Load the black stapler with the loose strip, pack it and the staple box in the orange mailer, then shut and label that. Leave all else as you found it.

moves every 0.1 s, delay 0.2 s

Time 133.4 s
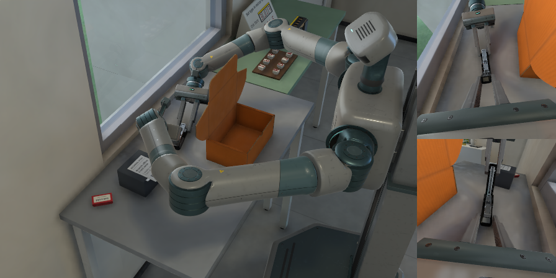C542 R479810607479549416403500525033e572752686 L471794573516574566597501475026e494732451

hold
L501502499
hold
hold
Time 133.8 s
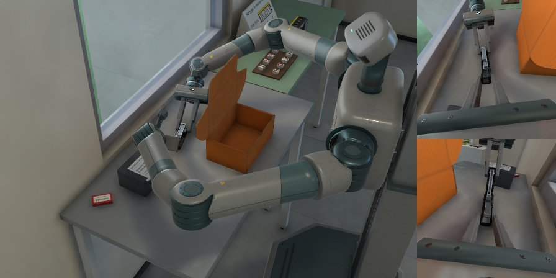C542 R479810607479550416403500525033e572752686 L470796571517571568597501475026e495735449

R501499500500500500515
hold
hold
hold
R502494504
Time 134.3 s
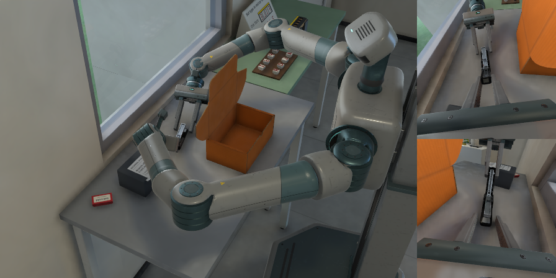C542 R479810607479549416403500525048e572752686 L470796571517571568597501475026e495735449

R504487512
R507479521501500500500
R510474528502500500500
R518476537505500499489e519476514
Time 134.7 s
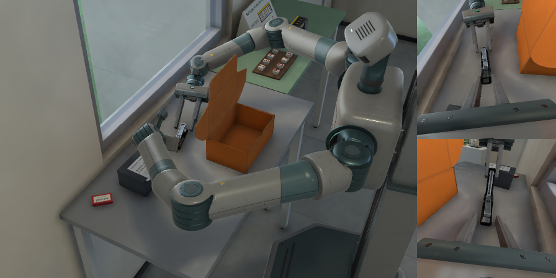C542 R480807610479550416403500525048e574750688 L470796571517571568597500475026e495735449

R527483546509499498500
R537490553512498497481
R543496558514498496500
R545498559515498496500
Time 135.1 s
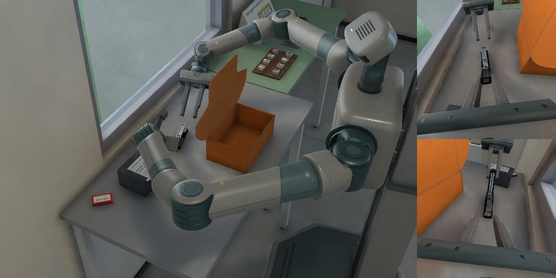C542 R487801623480556420403500525023e582742693 L470796571517571568597501475026e495734449

R546499559515498496500
R541501552514498496500
R532506541511498497500
R522508526508499498500
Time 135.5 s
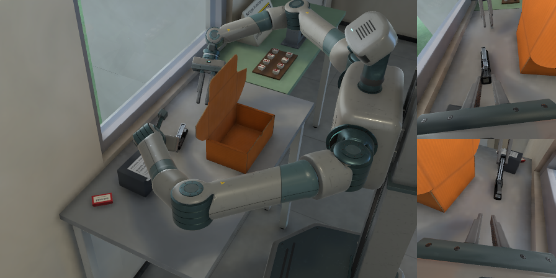C542 R500801642483569429403500523023e594736699 L470796571517571568597501475026e495734449

R512507513e503494501 Le498501504
hold
hold
hold
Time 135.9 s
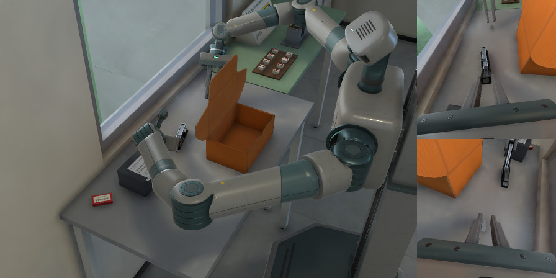C542 R505804648485574434402500522023e599734700 L470796571517571568597501475026e495734449

hold
hold
R501507500500498499500
R502514500501497499500
R502519499
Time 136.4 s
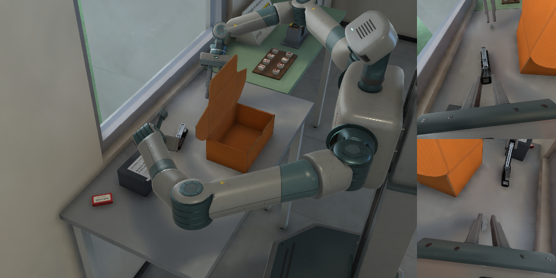C542 R505804649485574434402500522023e598733700 L470796571517571568597501475026e495734449

R502519499501498500500
R502513499
hold
hold
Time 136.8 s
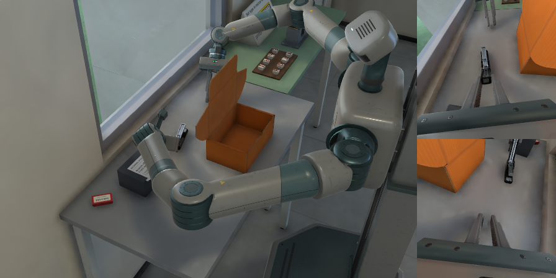C542 R506810649488574434402500519023e596736700 L470796571517571568597500475026e495734449

R501500499500500500497
hold
R501499499500500500497
hold
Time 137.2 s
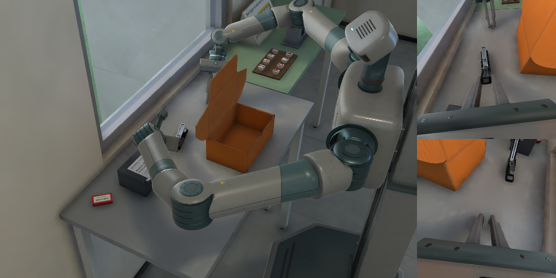C542 R506811649488574434402500519016e596736700 L470796571517571568597501475026e495734449

R500499499500500500497
hold
R500499499500500500497
hold
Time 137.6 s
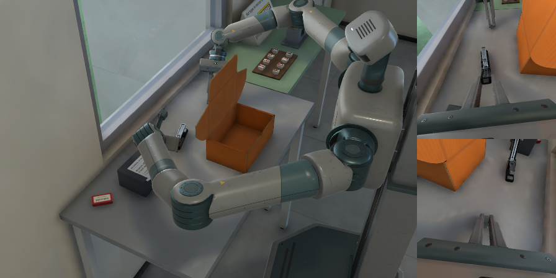C542 R506811648488574434402500519014e596736699 L470796571517571568597501475026e495734449

R501499500500500500497
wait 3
R500489499
R498479496
R491471486502501500500
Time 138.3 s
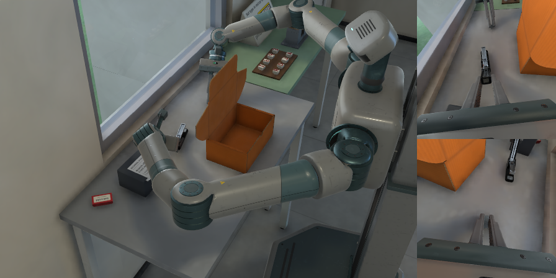C542 R506810649488574434402501519013e596736699 L470796571517571568597501475026e495734449

R483469474503501499500
R474472459504502499500e470481488
R467476450504502499500e461480483 L501501500500500500500
R464480442504503499500e454479478
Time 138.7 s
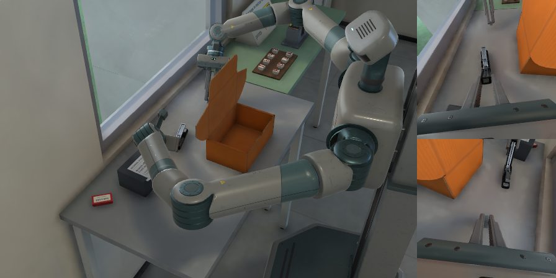C542 R502802642487576436402501520013e592732698 L470796571517572568597501475026e495734449

R464482438504503499500e453479475
R465482436e452481472
R466483436503502500500
R467485437503502500500
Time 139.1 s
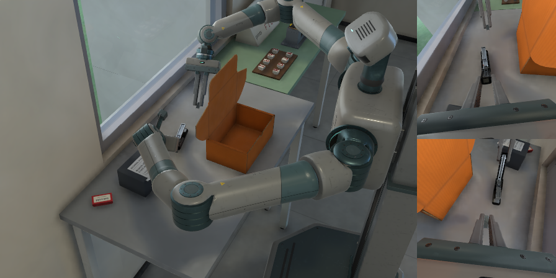C542 R489795621487579440403501523013e579725691 L470796571517571568597500475026e495735449

R469489440
R475499451502501500500
R481509465
R489518480
